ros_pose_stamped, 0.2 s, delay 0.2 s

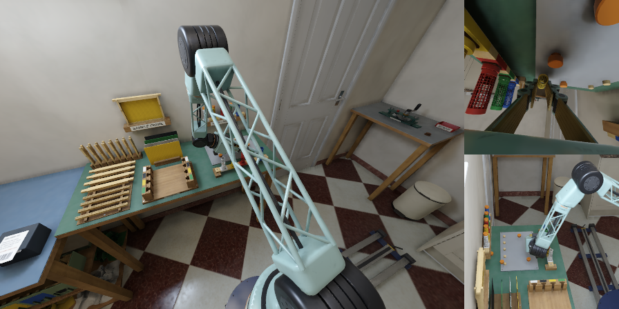R 790 -205 44, 1 -86 -51, 100 1 0, 22. Camera 59 179 710, 70 -28 -66, -37 -93 0
pose: {position: {x: 0.7903, y: -0.2052, z: 0.0439}, orientation: {x: 0.612, y: 0.616, z: -0.349, w: 0.354}}
gripper: {position: 0.0223}

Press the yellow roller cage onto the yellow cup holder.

pose: {position: {x: 0.7864, y: -0.1756, z: 0.0934}, orientation: {x: 0.666, y: 0.666, z: -0.240, w: 0.235}}
gripper: {position: 0.0121}
